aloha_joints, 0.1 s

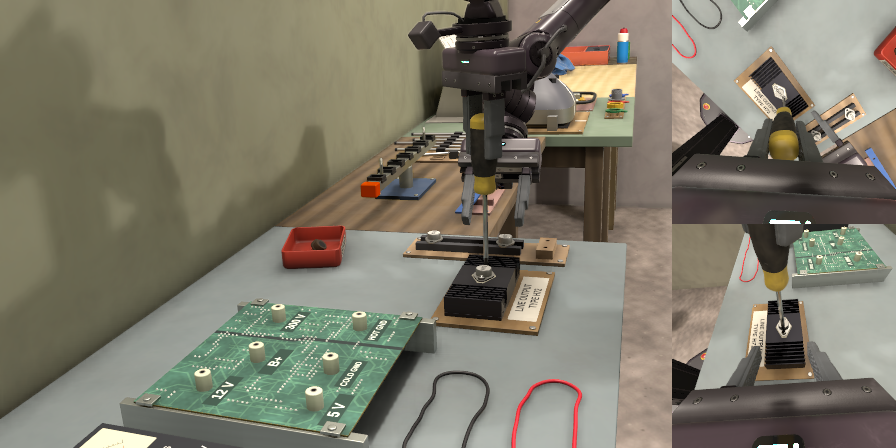R joints 74 69 -111 105 -21 25 -136, 428 -157 89, 11 78 -61, 99 -14 0, 60. L joints 122 -11 -126 89 -48 32 -131, 437 -91 200, 0 0 -100, 59 -80 0, 29. Torso joints 730. Base. Camera 421 832 397, 21 -93 -30, -98 -20 -8
[2.129, -0.198, -2.196, 1.549, -0.836, 0.557, -2.293, 0.26, 1.286, 1.209, -1.940, 1.839, -0.365, 0.433, -2.369, 0.55, 0.730, 0.000, 0.000, 0.000]

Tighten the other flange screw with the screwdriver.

[2.135, -0.193, -2.189, 1.553, -0.842, 0.559, -2.284, 0.00, 1.286, 1.209, -1.940, 1.840, -0.366, 0.433, -2.369, 0.55, 0.730, 0.000, 0.000, 0.000]
